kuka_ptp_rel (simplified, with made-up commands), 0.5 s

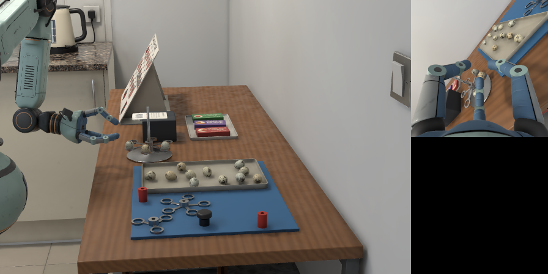R joints -43 56 132 -95 90 1, 372 51 111, 73 -67 -11, -22 -8 -97, 36, tips 0 -27 146, 22 12 146, -22 13 146. Torso joints 290. Base. Camera -391 -1524 637, 54 79 -30, 82 -57 -1

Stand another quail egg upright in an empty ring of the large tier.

PTP_REL {A1 19.66, A2 -13.72, A3 -20.41, A4 22.55, A5 -13.45, A6 -49.18}
GRIP(37.5)
SET_thumb({thumb_x 0.0, thumb_y -2.4, thumb_z 1.6})
SET_index({index_x 3.8, index_y 2.5, index_z 1.5})
SET_middle({middle_x -3.0, middle_y 1.7, middle_z 1.6})
